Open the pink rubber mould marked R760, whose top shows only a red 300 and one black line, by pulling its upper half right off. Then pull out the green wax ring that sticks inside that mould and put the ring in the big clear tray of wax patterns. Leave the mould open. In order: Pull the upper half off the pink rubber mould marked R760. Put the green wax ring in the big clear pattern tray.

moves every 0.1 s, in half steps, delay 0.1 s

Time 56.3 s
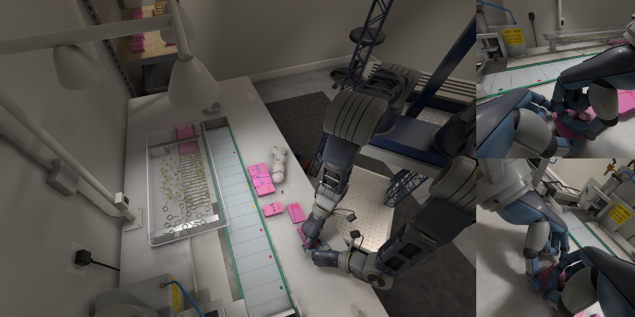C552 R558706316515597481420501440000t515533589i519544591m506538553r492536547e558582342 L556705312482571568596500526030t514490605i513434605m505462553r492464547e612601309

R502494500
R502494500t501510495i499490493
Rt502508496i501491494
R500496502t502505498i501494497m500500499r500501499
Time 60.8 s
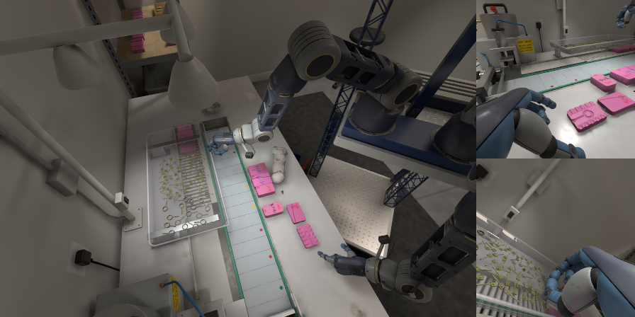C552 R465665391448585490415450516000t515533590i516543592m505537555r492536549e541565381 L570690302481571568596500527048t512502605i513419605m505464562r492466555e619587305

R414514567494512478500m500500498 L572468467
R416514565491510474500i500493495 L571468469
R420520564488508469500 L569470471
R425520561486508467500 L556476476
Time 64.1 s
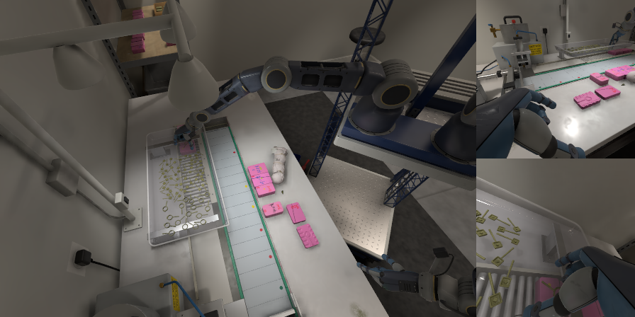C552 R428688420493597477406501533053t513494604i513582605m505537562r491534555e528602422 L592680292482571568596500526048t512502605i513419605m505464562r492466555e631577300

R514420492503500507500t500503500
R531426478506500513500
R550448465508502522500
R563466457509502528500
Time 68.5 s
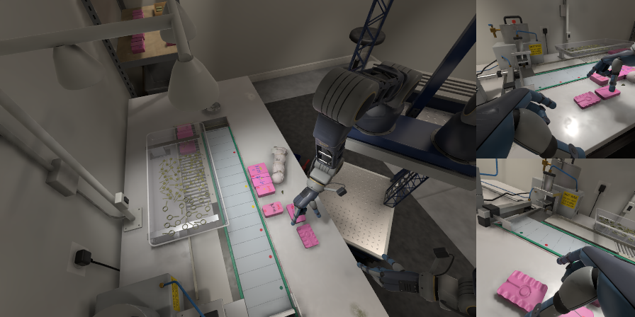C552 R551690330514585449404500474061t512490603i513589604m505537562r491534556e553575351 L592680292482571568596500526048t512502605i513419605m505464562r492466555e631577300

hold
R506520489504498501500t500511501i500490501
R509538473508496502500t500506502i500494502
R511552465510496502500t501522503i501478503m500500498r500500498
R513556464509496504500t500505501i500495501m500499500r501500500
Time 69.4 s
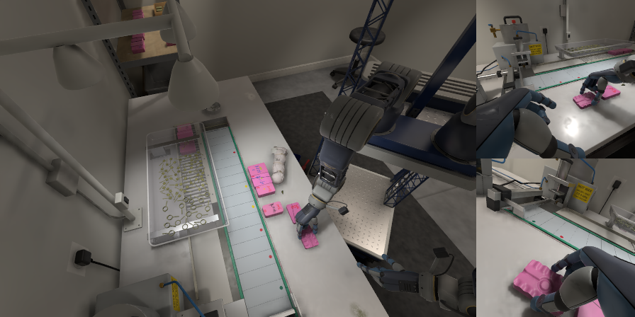C552 R553704321513589456404500471029t513511606i513569607m505537560r491534554e558586341 L592680292482571568596500526048t512502605i513419605m505464562r492466555e631577300

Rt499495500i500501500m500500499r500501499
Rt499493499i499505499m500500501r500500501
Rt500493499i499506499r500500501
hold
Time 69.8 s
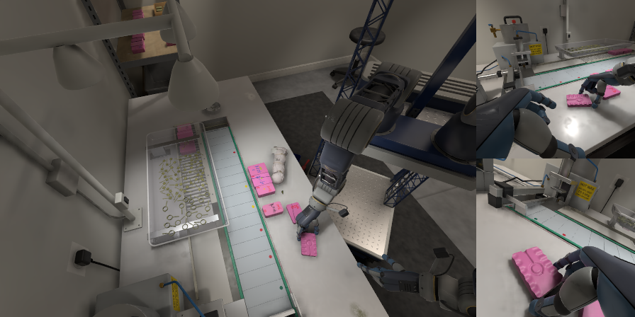C552 R554705320514589457404500471041t512503605i513576606m505536561r492534555e558587341 L592680292482571568596500526048t512502605i513419605m505464562r492466555e631577300

Rt500498500i500501500
R500494502t500497500i500503500
R500476502
R500460498500504500500
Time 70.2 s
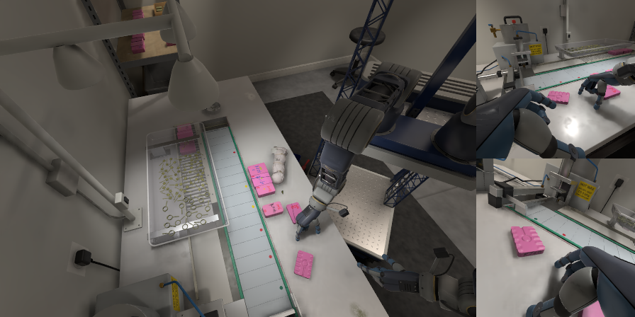C552 R554704320514589457404500471047t512499605i512580606m505536562r491534555e558586341 L592680292482571568596500526048t512502605i513419605m505464562r492466555e631577300

R500460488500516500500
R498472479500526500500
R497486475500532500500
R497496473500536500500
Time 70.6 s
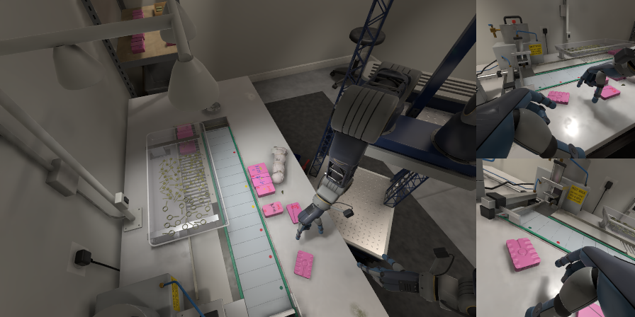C552 R553697318509589455402500481050t513497605i512582605m505536562r491534555e562578340 L592680292482571568596500526048t512502605i513419605m505464562r492466555e631577300

R498500471500538502500
R498500471500538502500
R498502471500536500500
R499506473500534500500
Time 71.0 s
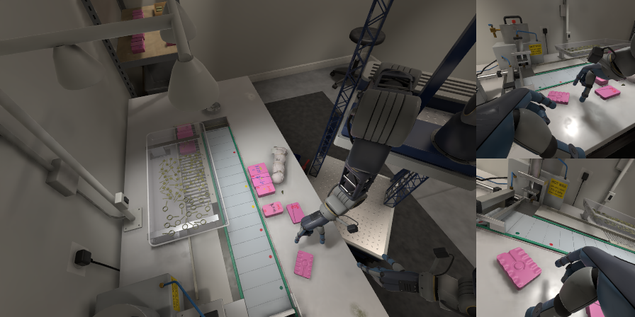C552 R552696312496589454400500508050t513497605i512582605m505536562r491534555e569577335 L592680292482571568596500526048t512502605i513419605m505464562r492466555e631577300

R498516477500526500500
R499524484500518500500
R498528489
R499528494
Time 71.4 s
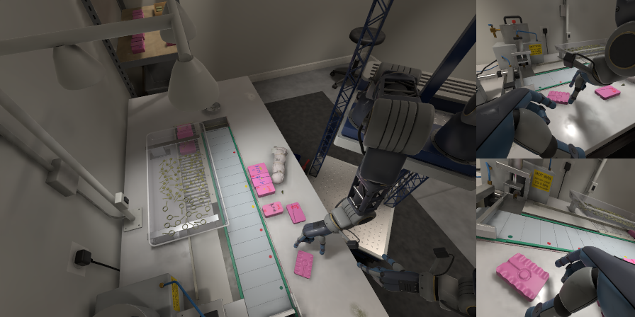C552 R551699306488589456404500528050t513497605i512582605m505536562r491534555e574580331 L592680292482571568596500526048t512502605i513419605m505464562r492466555e631577300

R499526496
R499522496
hold
R500504502500502500500
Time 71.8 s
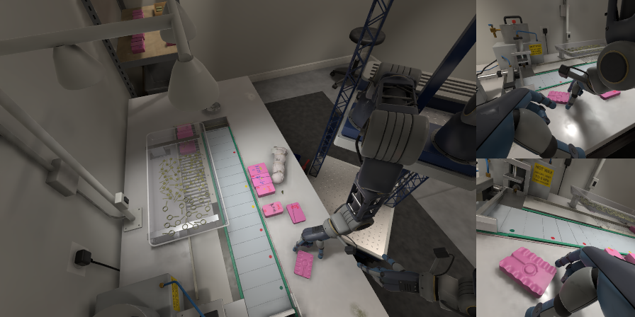C552 R551704305487589456404500529050t513497605i512582605m505536562r491534555e574585329 L592680292482571568596500526048t512502605i513419605m505464562r492466555e631577300

hold
hold
R502482500
R500462498
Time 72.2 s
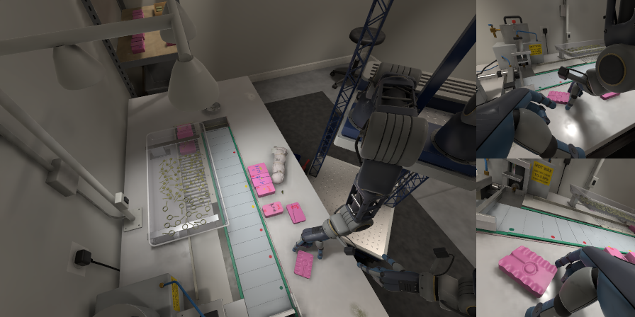C552 R551705305487589457404500530050t513497605i512582605m505536562r491534555e574584330 L592680292482571568596500526048t512502605i513419605m505464562r492466555e631577300

R491458482500504500500
R484470466500510500500
R485496464500510500500
R489520475500506500500
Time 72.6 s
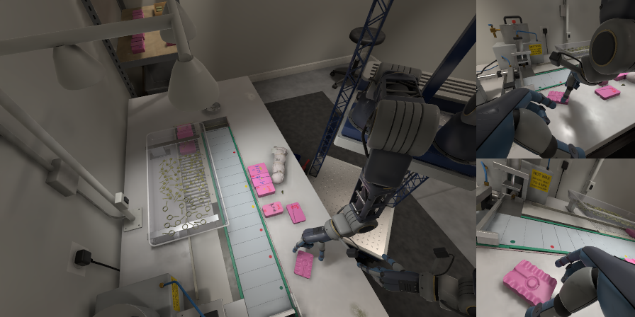C552 R548697300485589457406500534050t513497605i512582605m505536562r491534555e576579330 L592680292482571568596500526048t512502605i513419605m505464562r492466555e631577300

R492528486500504500500
R497526493
R498526498
R498522498
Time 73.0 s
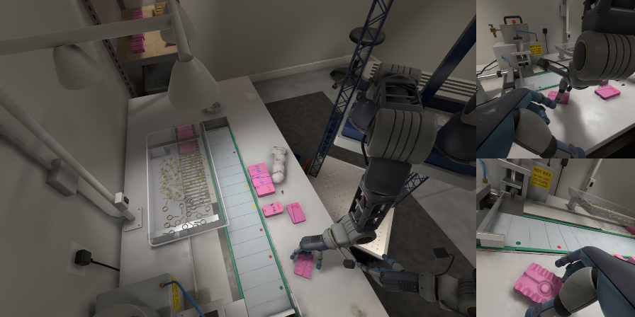C552 R547702297484589458407500536050t513497605i512582605m505536562r491534555e576584329 L592680292482571568596500526048t512502605i513419605m505464562r492466555e631577300

R500514500
R500504500
hold
hold
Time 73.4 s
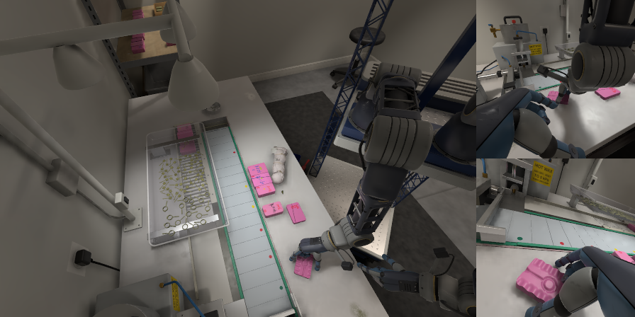C552 R547705296484589457407500536050t513497605i512582605m505536562r491534555e576587328 L592680292482571568596500526048t512502605i513419605m505464562r492466555e631577300

Rt500505500i500495500
hold
Rt500504500i500496500
Rt500504500i500496500
Rt500504500i500496500
Ri500496500
Rt500503500i500496500
Rt500503500i500496500
Rt500503500i500496500
Rt500503500i500496500
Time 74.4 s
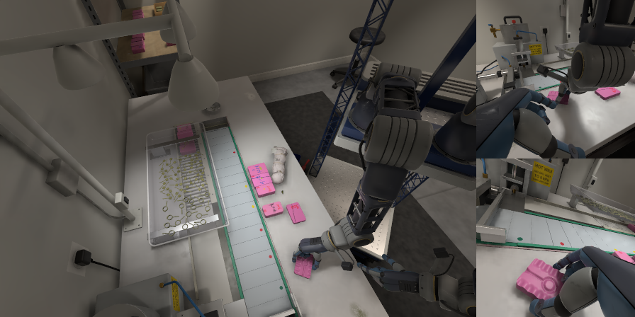C552 R547705296484589457407500536034t513507605i512571605m505536562r491534555e576586328 L592680292482571568596500526048t512502605i513419605m505464562r492466555e631577300

Rt500499500i500499500
Rt500505500i500495500m500500499r500500499
Rt501510499i501490499m500500497r500500497
Rt501513499i501487499
Rm500500497r500500498
Rt500514499i501486498m500500497r500500498
Rr500500498
Rm500500497r500500498
hold
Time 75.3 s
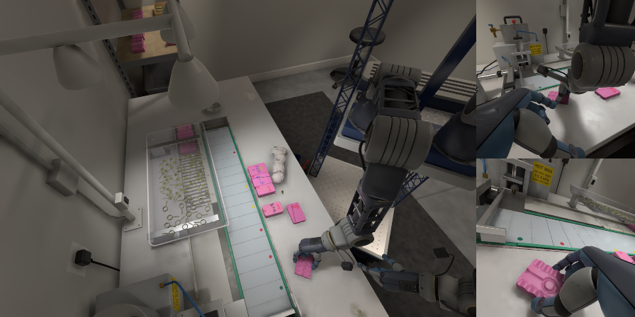C552 R547705296484589457407500536030t512509605i512567605m505537557r492534551e576587328 L592680292482571568596500526048t512502605i513419605m505464562r492466555e631577300

R502498502m500500498r500501498
R500480502t501514498m500500498
R497458507
R486440528500504500500m500501498r500501498
